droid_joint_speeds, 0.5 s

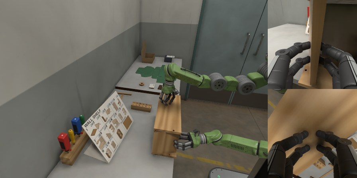R joints -12 56 28 27 56 -142 20, 676 -76 247, 1 1 -100, 68 74 1, 15, tips 18 -15 146, 18 15 147, -18 16 147, -18 -13 147. L joints -23 -43 77 42 -83 -46 -154, 588 151 115, 95 28 -13, 29 -96 2, 9, tips 18 16 147, 18 -9 144, -18 -9 144, -18 16 146. Torso joints 673. Base. Camera 644 890 916, 24 -83 -51, -96 -27 -1

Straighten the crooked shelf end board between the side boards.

[0.01, 0.01, -0.01, 0.00, 0.00, 0.00, -0.01, 0.81, -0.001, 0.003, -0.002, 0.000, 0.000, 0.000, 0.000, -0.004, -0.002, 0.000, -0.005, -0.001, 0.08, -0.07, 0.01, 0.06, -0.11, 0.16, -0.02, 1.00, 0.000, -0.003, -0.003, 0.000, 0.002, -0.002, 0.000, 0.001, -0.002, 0.000, -0.001, -0.004, 0.000, 0.000, 0.000, 0.000]
